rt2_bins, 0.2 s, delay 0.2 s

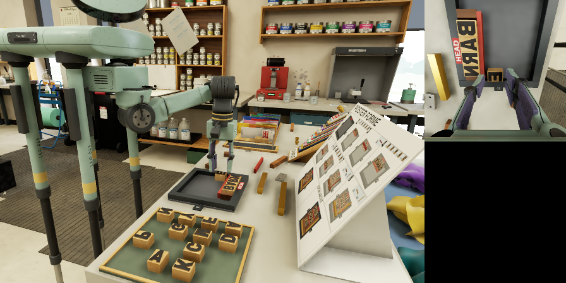R 577 -69 49, 0 0 -100, -100 0 0, 41. Base. Camera 787 -818 365, -29 91 -29, 95 31 2

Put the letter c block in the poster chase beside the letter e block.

0 133 98 135 128 128 128 167 128 128 128
